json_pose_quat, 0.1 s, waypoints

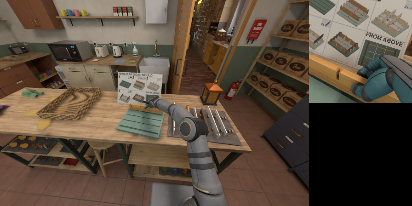R 661 290 78, 6 52 -85, 99 -14 -2, 8, tips 13 30 103, 18 51 104, 3 51 102. Base. Head 5 39. Camera 26 166 645, 78 6 -63, 8 -100 0
{"arm": {"position": [0.661, 0.290, 0.078], "rotation": [0.186, -0.729, -0.627, -0.200], "gripper": 0.008, "thumb": [0.013, 0.030, 0.103], "index": [0.018, 0.051, 0.104], "middle": [0.003, 0.051, 0.102]}, "base": [0.000, 0.000, 0.000], "head": [0.080, 0.680]}

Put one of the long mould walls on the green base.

{"arm": {"position": [0.661, 0.291, 0.070], "rotation": [0.185, -0.730, -0.627, -0.198], "gripper": 0.000, "thumb": [0.014, 0.040, 0.099], "index": [0.018, 0.045, 0.102], "middle": [0.004, 0.046, 0.100]}, "head": [0.077, 0.680]}
